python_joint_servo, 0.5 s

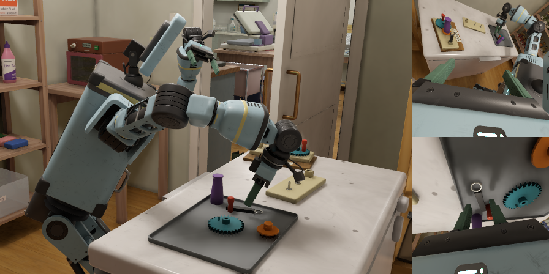R joints -12 127 17 75 -46 96 21, 435 -521 47, -37 16 -92, -41 -91 1, 40. L joints 105 37 -11 110 -68 103 26, 402 187 320, 18 -82 -54, -85 -40 33, 110. Torso joints 406. Base. Camera 116 -1693 563, 15 95 -27, 99 -15 4
right.servo_j([-0.206, 2.210, 0.289, 1.303, -0.809, 1.680, 0.359])
right.gripper.move(0.040)
left.servo_j([1.839, 0.644, -0.187, 1.914, -1.185, 1.799, 0.457])
left.gripper.move(0.110)
torso.move(0.406)
base.move(0.000, 0.000, 0.000)

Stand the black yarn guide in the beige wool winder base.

right.servo_j([-0.222, 2.186, 0.275, 1.357, -0.822, 1.625, 0.372])
